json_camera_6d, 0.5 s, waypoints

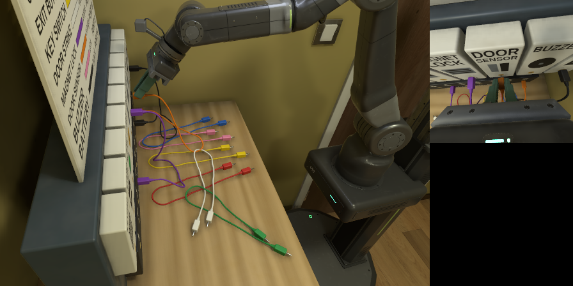R -194 -134 777, -64 65 41, -22 -67 71, 13. Camera 643, 7 -73 -68
{"arm": {"position": [-0.194, -0.134, 0.777], "rotation": [-0.734, -0.365, -0.573, -0.219, -0.671, 0.708], "gripper": 0.013}}

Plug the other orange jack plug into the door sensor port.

{"arm": {"position": [-0.205, -0.132, 0.774], "rotation": [-0.732, -0.366, -0.574, -0.219, -0.672, 0.708], "gripper": 0.000}}
